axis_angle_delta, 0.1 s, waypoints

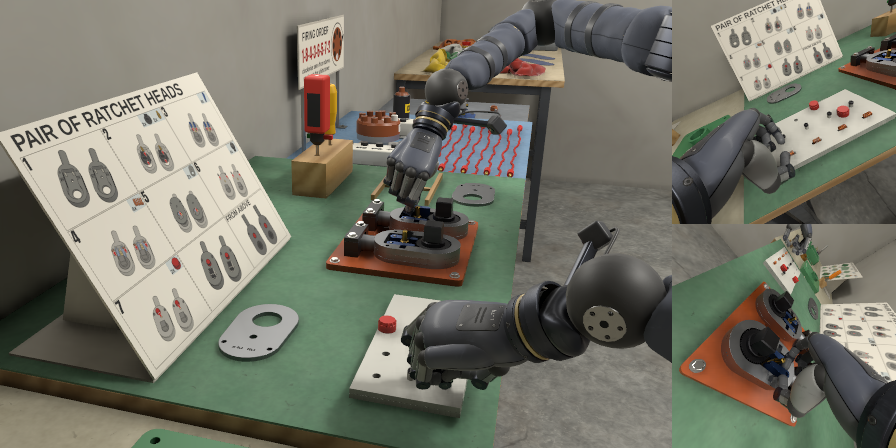R 493 -253 34, 25 -6 -97, 39 92 5, 2, tips 18 34 106, 19 57 108, 7 45 63, -10 43 56, -22 41 51. L 531 208 27, 6 -38 -92, -89 40 -22, 4, tips 18 -33 106, 18 -61 108, 6 -43 74, -10 -40 66, -22 -39 60. Base. Camera 681 778 422, -6 -93 -37, -100 6 0

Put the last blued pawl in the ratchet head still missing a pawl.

right position: 0.1 0.0 0.0; rotation: -0.79 0.07 0.60 0.9; gripper: 0.0; thumb: -0.1 0.0 0.0; index: 0.0 -0.1 0.0; middle: 0.0 0.0 0.0; ring: 0.0 -0.1 0.0; little: 0.1 -0.1 0.1
left position: -0.1 -0.1 0.0; rotation: 0.25 -0.55 -0.80 0.4; gripper: 0.4; thumb: 0.0 -0.1 0.0; index: 0.0 0.0 0.0; middle: 0.0 0.0 0.0; ring: 0.0 0.0 0.0; little: 0.0 0.0 0.0
base: 0.0 0.0 0.0
